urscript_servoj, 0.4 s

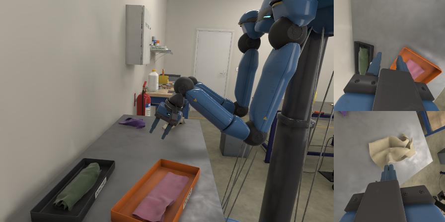R joints 7 -6 126 -23 -103 1, 419 -343 137, 22 -40 -89, -32 -89 33, 2. L joints 0 3 124 10 -102 -88, 505 181 168, 41 -16 -90, -91 -1 -41, 44. Torso joints 756. Base. Camera 418 998 469, 7 -97 -24, -100 -8 5
servoj([0.1266, -0.1016, 2.2063, -0.3934, -1.7917, 0.0092]) # right
rq_move(251) # right
servoj([0.0043, 0.0514, 2.1555, 0.1682, -1.7754, -1.5323]) # left
rq_move(136) # left
set_torso([0.756])
set_base([0.000, 0.000, 0.0000])

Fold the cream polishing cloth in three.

servoj([0.0749, -0.1106, 2.2899, -0.3171, -1.7926, -0.1560]) # right
rq_move(254) # right
servoj([0.0303, 0.0590, 2.1421, 0.2488, -1.7512, -1.5433]) # left
set_base([0.000, 0.000, 0.0002])
